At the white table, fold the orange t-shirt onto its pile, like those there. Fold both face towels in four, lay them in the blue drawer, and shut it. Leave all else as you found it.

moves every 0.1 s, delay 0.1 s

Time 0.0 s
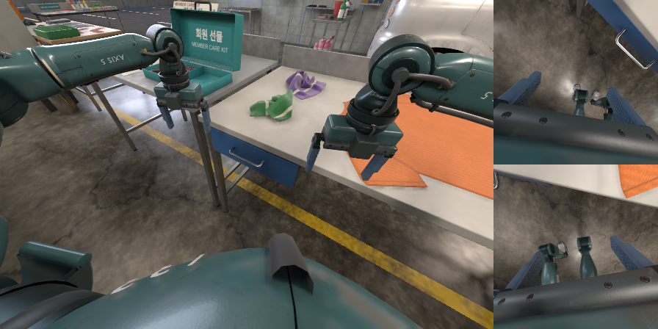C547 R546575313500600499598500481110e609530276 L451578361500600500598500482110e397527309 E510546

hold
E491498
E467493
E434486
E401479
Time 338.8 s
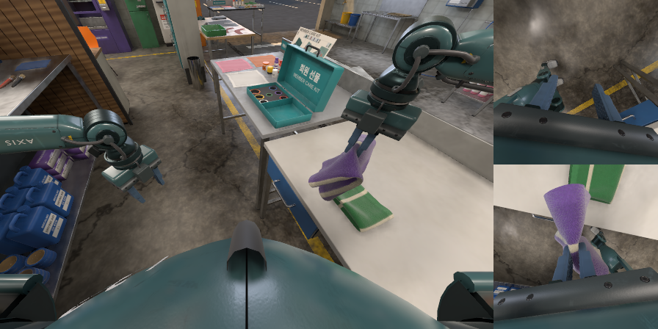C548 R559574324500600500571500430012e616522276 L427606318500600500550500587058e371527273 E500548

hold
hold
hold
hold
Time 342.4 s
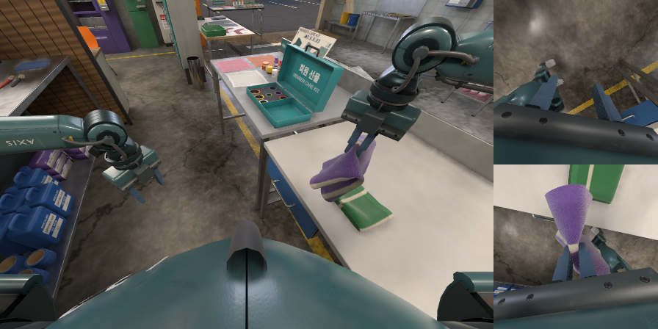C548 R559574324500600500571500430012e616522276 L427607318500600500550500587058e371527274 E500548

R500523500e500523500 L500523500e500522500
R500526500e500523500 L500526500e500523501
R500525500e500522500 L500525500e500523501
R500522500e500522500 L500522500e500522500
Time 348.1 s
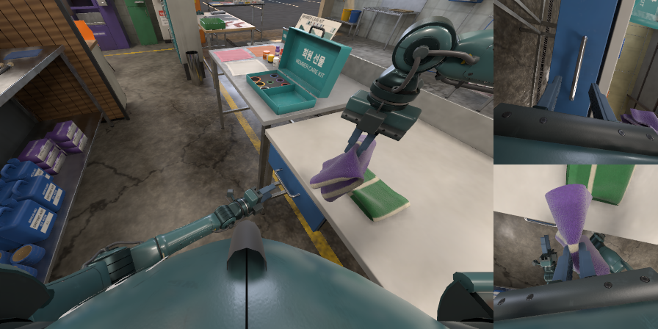C548 R559574324500600500571500430012e616523276 L521643345579517559516401506046e422607268 E500548

L515502510e516495514
L517502512500500500497e518494515
L517503512e520494514
L518503512500500500497e521494513
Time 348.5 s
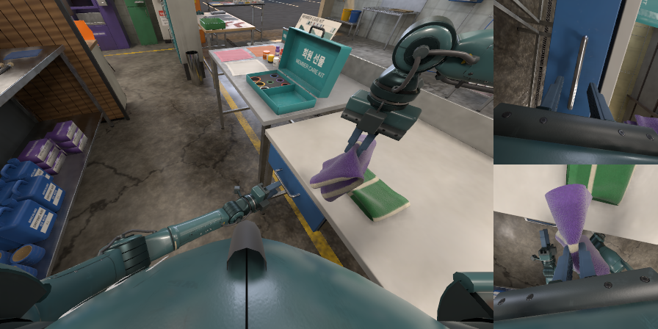C548 R559574324500600500571500430012e616523276 L528644349579516559516401506040e428605274 E500548

L516502511e520494512
L514502510e519494510
L512502508e516494508
L509501506e513495506
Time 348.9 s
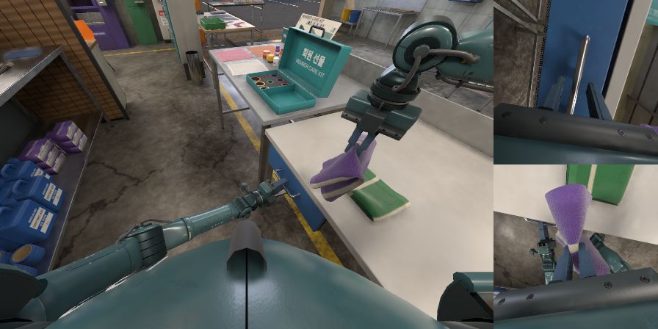C548 R559574324500600500571500430012e616523276 L534645354579516559516401506037e437602280 E500548

L505501503
L502500501
hold
hold
L499500500500500500488
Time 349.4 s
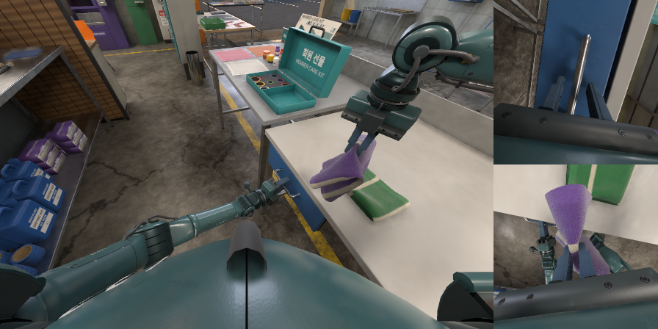C548 R559574324500600500571500430012e616523276 L536645355579516559516401506037e441601281 E500548

hold
L500500500
hold
L500500500500500500489
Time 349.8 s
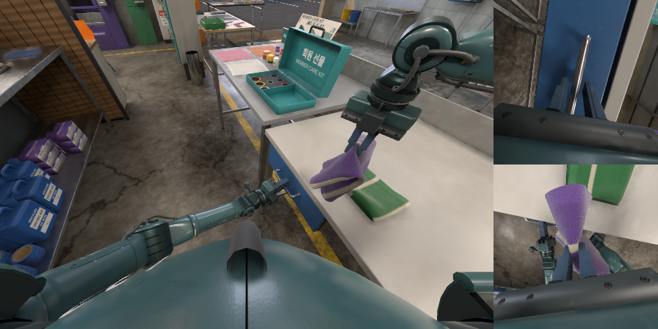C548 R559574324500600500571500430012e616523276 L536645355579516559516401506025e441601281 E500548

hold
hold
hold
L500500500500500500486
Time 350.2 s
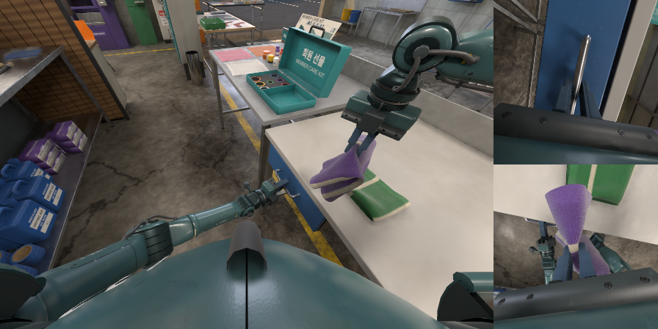C548 R559574324500600500571500430012e616523276 L536645355579516559516401506014e441601281 E500548

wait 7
L501499500
hold
hold
L497499498
L492499497
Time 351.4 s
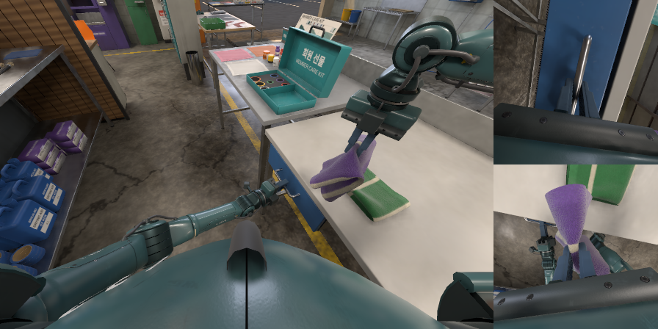C548 R559574324500600500571500430012e616523276 L536646355579517559516401506012e441601281 E500548

L485499494500500500500
L478499491
L475499490
L474499489
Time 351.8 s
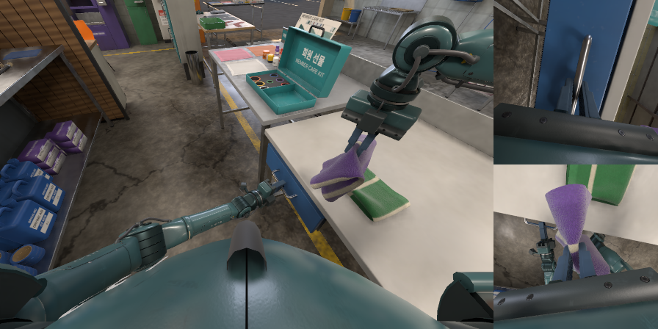C548 R559574324500600500571500430012e616523276 L532646353579517558516402507012e435602280 E500548

L473499489
L473499489
L473499489
L472499489
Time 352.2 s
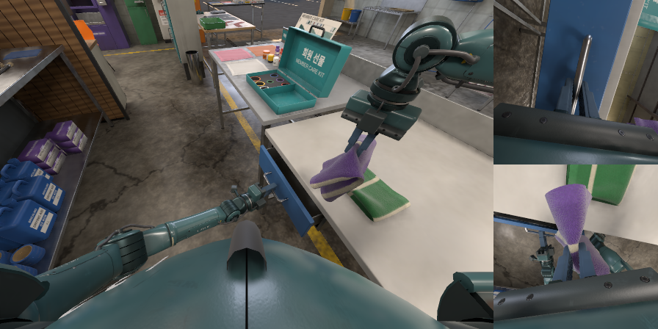C548 R559574324500600500571500430012e616523276 L523646350579517558516402507012e425603276 E500548

L472499489
L472499489
L473499489
L472499489
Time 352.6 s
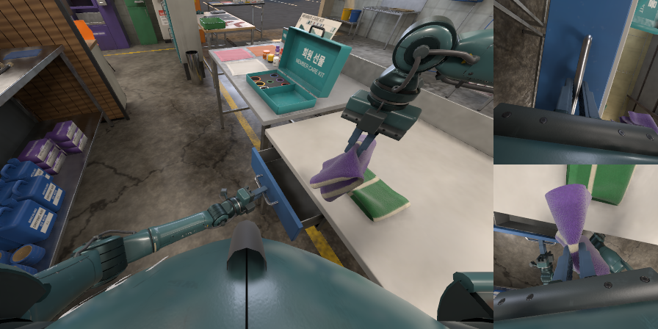C548 R559574324500600500571500430012e616523276 L513646346579517558516402507012e415603273 E500548

L472499488
L472499488
L473499488
L473499488
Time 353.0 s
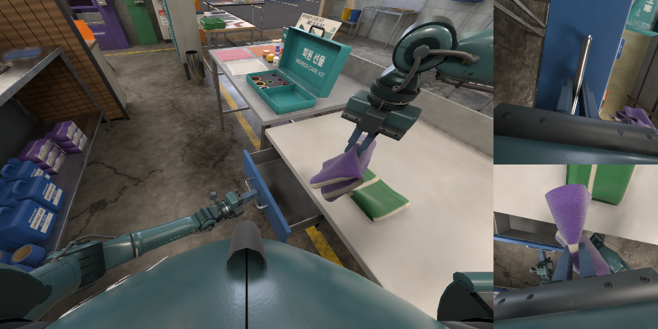C548 R559574324500600500571500430012e616523276 L503646342579517558516402507012e406601269 E500548

L474499488
L476499489
L480499490
L485499492
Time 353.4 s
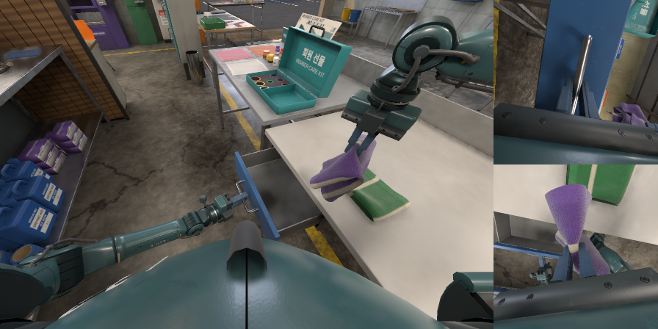C548 R559574324500600500571500430012e616523276 L494646339579517558516402507012e399598266 E500548

L490499494
hold
hold
L494499495
L493499495
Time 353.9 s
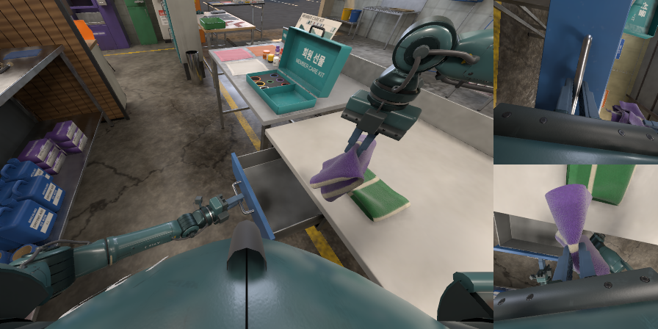C548 R559574324500600500571500430012e616523276 L491646338579517558516402507012e397597265 E500548

L492499495
L493499495
L493499495
L493499495
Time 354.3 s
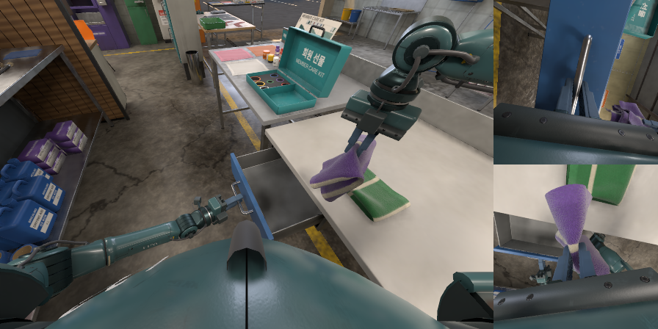C548 R559574324500600500571500430012e616523276 L490646337579517558516402507012e396597265 E500548

L493499495
hold
hold
hold
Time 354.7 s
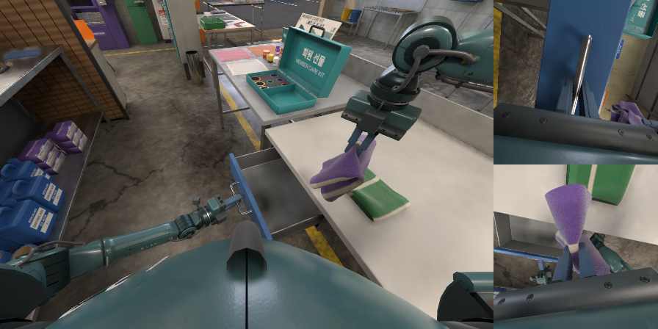C548 R559574324500600500571500430012e616523276 L489646337579517558516402507012e395596265 E500548

L492499494
L487499493
L485499492
L485499492
L485499492
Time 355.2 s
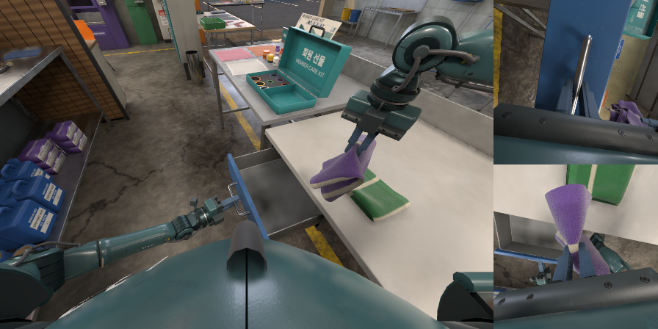C548 R559574324500600500571500430012e616523276 L486646336579517559516402507012e393595264 E500548

L485499492
L485499492
L485499492
L485499492
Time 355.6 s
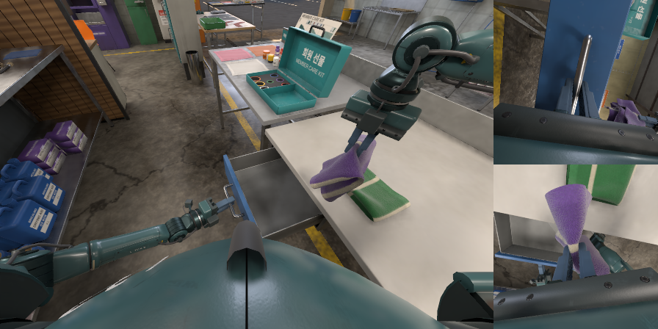C548 R559574324500600500571500430012e616523276 L482646334579517559516401507012e390593263 E500548

L485499492
L485499493
L485499493
L485499493
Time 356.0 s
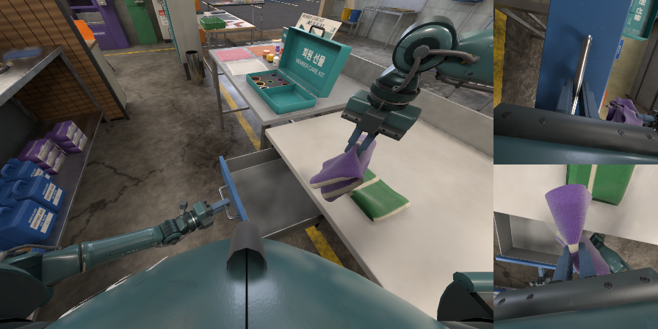C548 R559574324500600500571500430012e616523276 L478646333579517559516401507012e387591261 E500548

L485499493
L488499494
hold
hold
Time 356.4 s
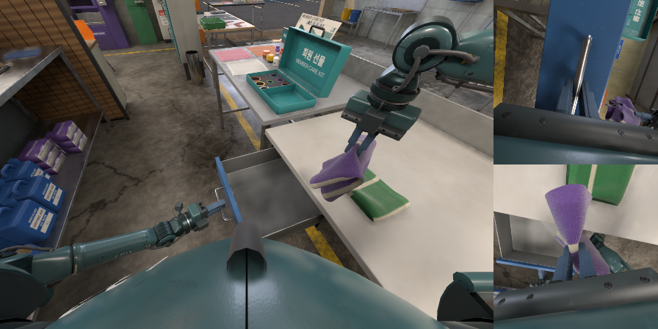C548 R559574324500600500571500430012e616523276 L474646331579517558516401507012e385590260 E500548

hold
R494499501501500500500
R488499504501501501500 L496499497
R482500507501502502500 L497499498
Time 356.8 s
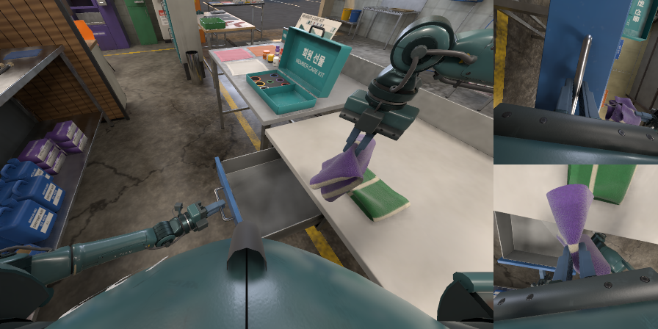C548 R557574325500600501571501430012e616522276 L474646331579517558516401507012e385590260 E500548

R479501510502503502500
R475502512503504502500 L498499499
R473502513503504502500
R473503513503504503500e485496516 L499500500
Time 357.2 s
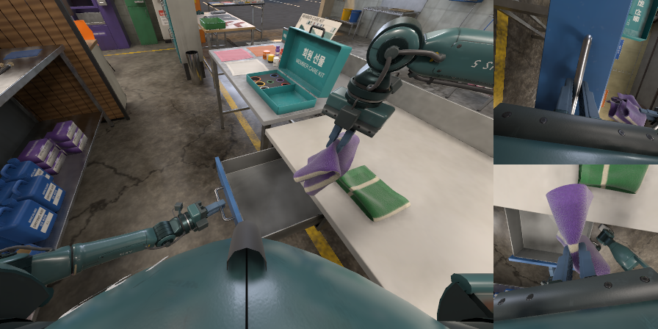C548 R548575330497600504567505426012e611521283 L474646331579517558516401507012e385590261 E500548

R474505514503505503500e485496515
R474505515503505503500 L500500500
R474506515503504503500
R475506516504505503500
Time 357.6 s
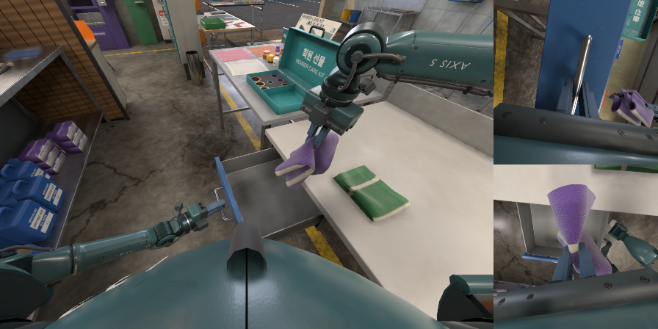C548 R537577336494600508561510422011e604520290 L474646331579517559516401507012e385590261 E500548

R476507516505505503500
R475508516505505503500
R475510516504505503500
R475512517504506503500
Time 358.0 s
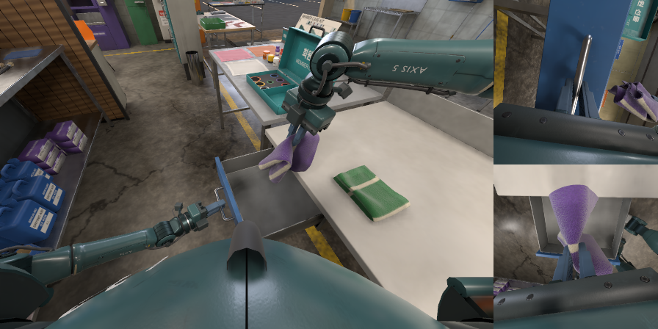C548 R526580343491599514555517418011e596521297 L474646331579517559516401507012e385590261 E500548

R477513517505506503500
R479515516505505503500
R480516516505505503500
R483517516505505503500e484504509
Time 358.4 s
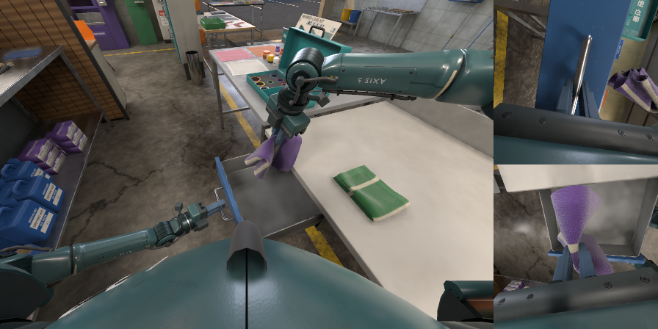C548 R517586349489597520549523416011e588524302 L474646331579517559516401507012e385590261 E500548

R485518516505505503500e488507507
R487520515505505503500e489512507
R488523514505505503500e488512507
R490524514506504503500
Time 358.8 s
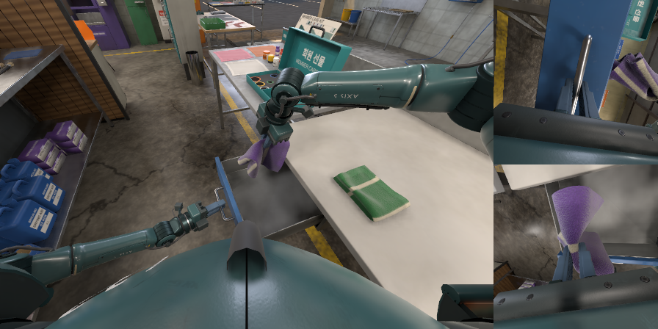C548 R510594356487595528541531414011e582528306 L474646331579517559516401507012e385590261 E500548

R491526513506504503500
R493526511505504503500
R495526509504503502500
R497525508504501502500
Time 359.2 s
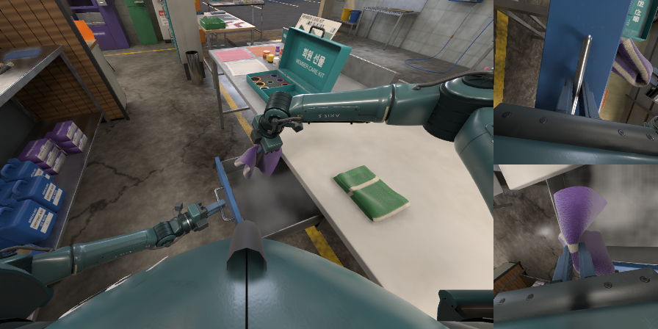C548 R506607362485592536534539415011e578534308 L474646331579517559516401507012e385590261 E500548

R498523506503501501500
R499519504503501501500
R498514502
R499507501
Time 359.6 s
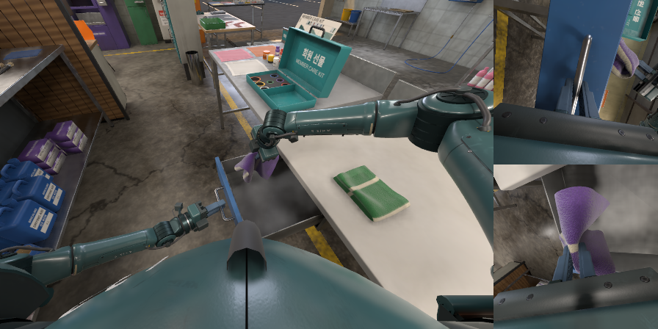C548 R505616364484590540533543416011e576540309 L474646331579517559516401507012e385590261 E500548

hold
hold
R500499500501501501500
hold
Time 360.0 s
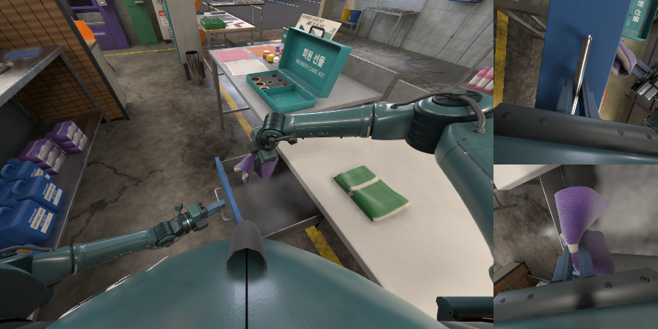C548 R505618364484590541533543416011e575541309 L474646331579517559516401507012e385590261 E500548

hold
R500500500
hold
hold
hold
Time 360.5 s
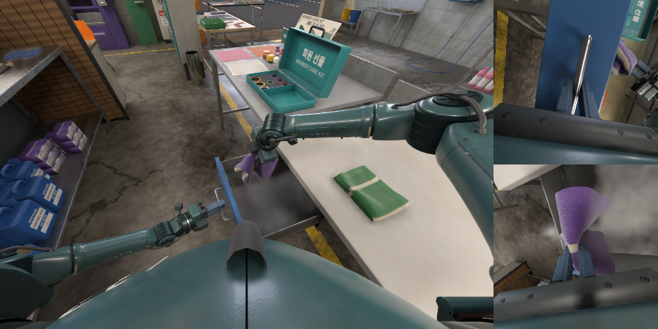C548 R505617364484590541532544416011e576541309 L474646331579517559516401507012e385590261 E500548

hold
hold
hold
R500503500
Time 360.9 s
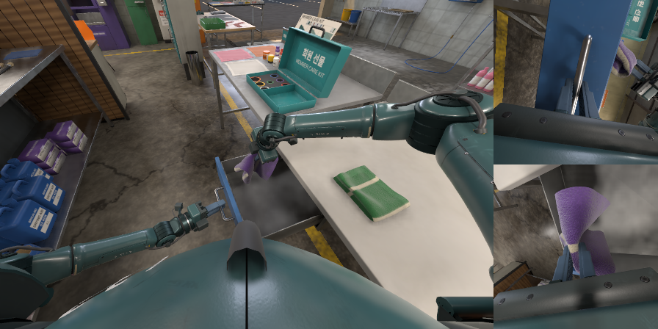C548 R505618364484590541532544416011e576541309 L474646331579517559516401507012e385590261 E500548

R500507500501500501500
R501511499503500501500
R502513497503500501500
R502514496503500501500
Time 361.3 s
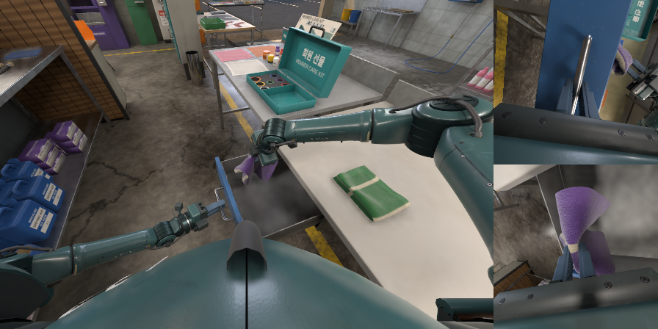C548 R505621364483589543532546417011e576543309 L474646331579517559516401507012e385590261 E500548

R502512495504500502500
R503511492504501502500
R504508491503501501500
R505507488503500501500
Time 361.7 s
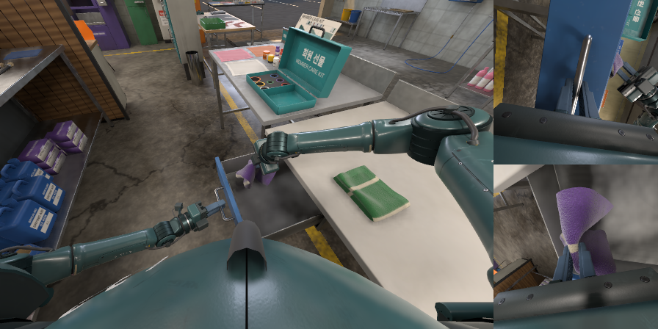C548 R506626361482586547530551419011e578547308 L474646331579517559516401507012e385590261 E500548

R506506486503500501500
R506507485502500501500
R505507485502500501500
R506508486e508503496
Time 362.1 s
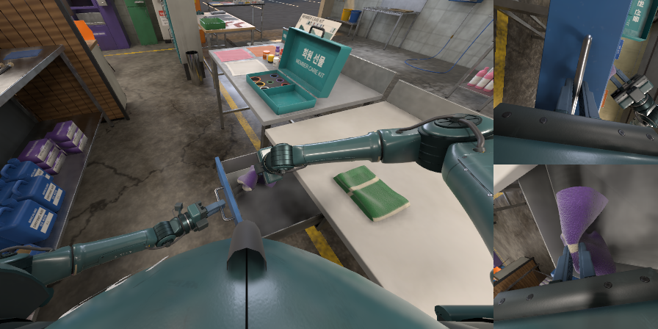C548 R509629355481584550530554421011e582549306 L474646331579517559516401507012e385590261 E500548

R506508487
R505508488
R505509487
R505510487499500500500
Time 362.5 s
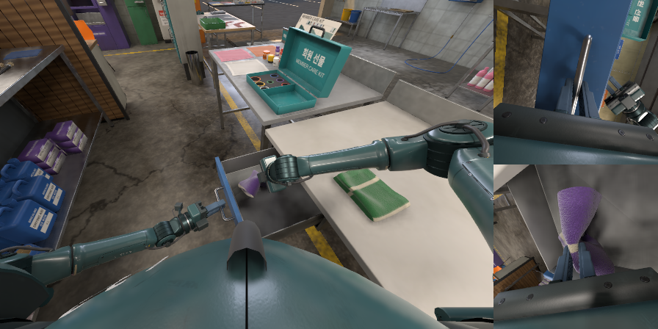C548 R511632349481584551530555422011e586551304 L474646331579517559516401507012e385590261 E500548

R505510487
R505511488498500499500
R504512488497500498500
R504511489496500498500
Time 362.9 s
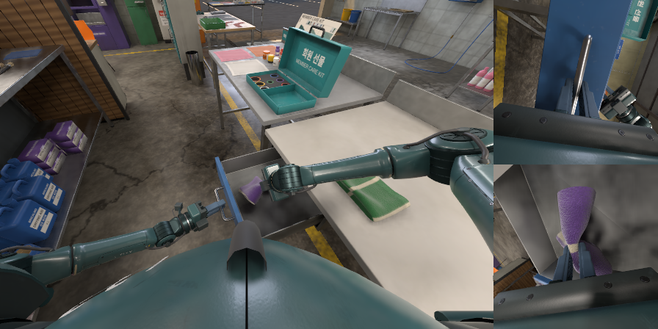C548 R513637344481585549530552420011e588554302 L474646331579517559516401507012e385590261 E500548

R504510490496500499500
R503508492497500499500
R502506494498500499500
R501503497
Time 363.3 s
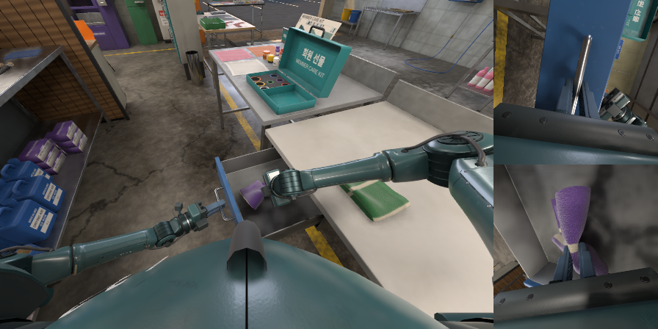C548 R515641340483588545531548418011e588555302 L474646331579517559516401507012e385590261 E500548

R500501499
hold
R500500500
R500501499499500500500
R501503497498500500500
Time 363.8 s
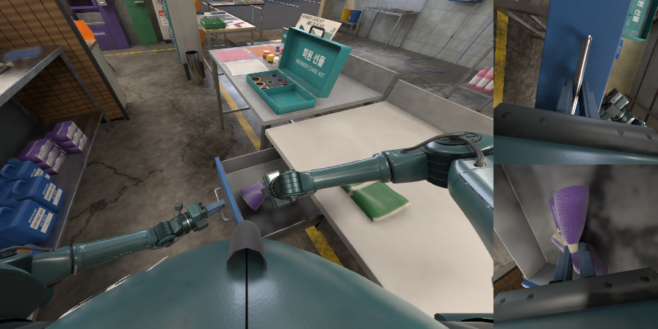C548 R515642339483588544531547418011e588556302 L474646331579517559516401507012e385590261 E500548

R502505495497500499500
R504508492496500498500
R505511489494500498500
R505512487493500497500
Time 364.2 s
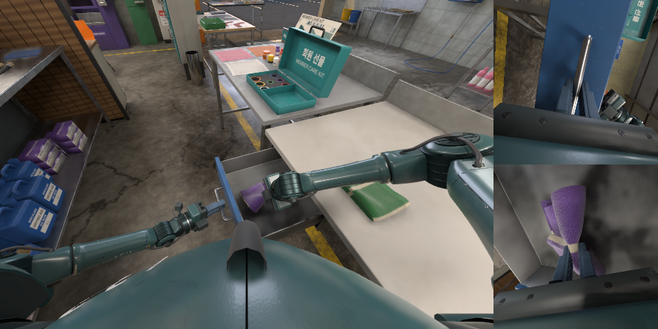C548 R516644337485590540532543415011e588556302 L474646331579517559516401507012e385590261 E500548

R505512486492500497500
R506512486491500496500
R506511487490500496500
R505509487490500496500e492496505
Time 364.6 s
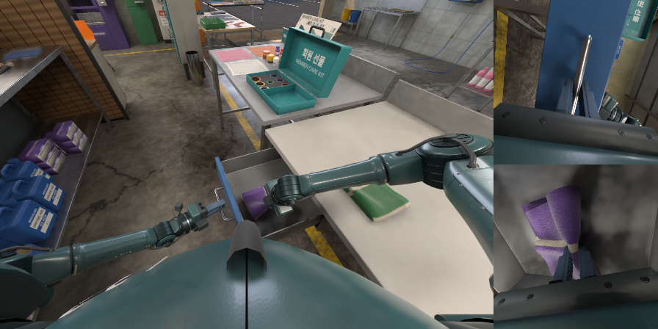C548 R518649331488595530534532412011e587557302 L474646331579517559516401507012e385590261 E500548

R505509487489500496500
R505508487489500496500
R506508486489500496500
R506508486489500496500
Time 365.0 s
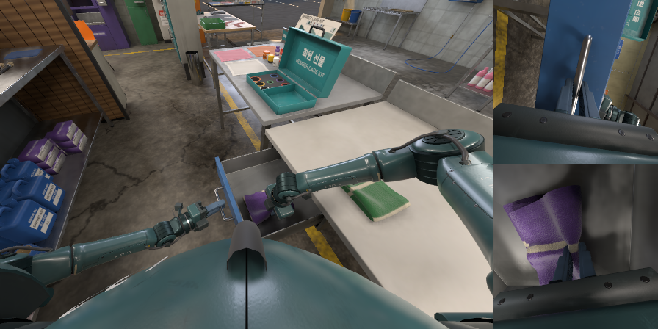C548 R520653325495599513535514408011e584556304 L474646331579517559516401507012e385590261 E500548

R505508486489500495500
R505507486490500495500
R505506487491500496500
R505505488492500497500
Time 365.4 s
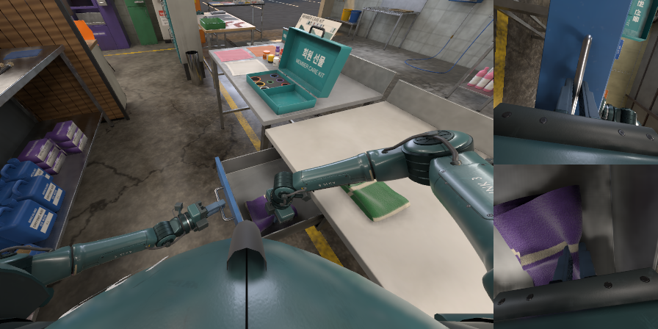C548 R523656319501600499536499407011e581557305 L474646331579517559516401507012e385590261 E500548

R504505490494500498500
R503504493496500499500
hold
R501504498
